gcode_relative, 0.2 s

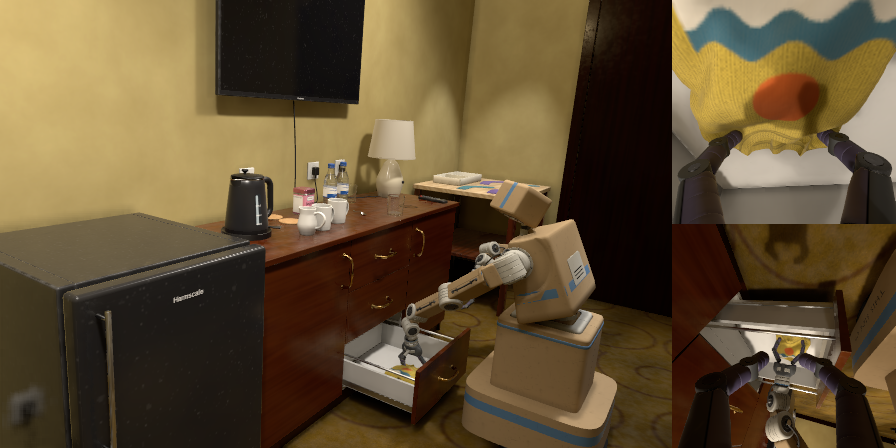R 447 -166 364, 26 51 -82, -97 14 -22, 33, tips 0 -25 146, 0 25 147. L 513 114 121, 1 -31 -95, 100 1 1, 85, tips 0 46 146, 0 -56 147. Base. Camera -396 2066 1232, 56 -80 -22, -81 -58 5

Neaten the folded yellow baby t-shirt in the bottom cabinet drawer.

T1 G91 G1 X0.0 Y0.0 Z0.0 A0.0 B0.0 C0.0 S33.0
T2 G91 G1 X0.3 Y-0.4 Z-0.7 A0.0 B0.0 C0.0 S10.8
T2 M100 (thumb) 0.0 -17.7 -3.9
T2 M100 (index) 0.0 27.4 -7.0
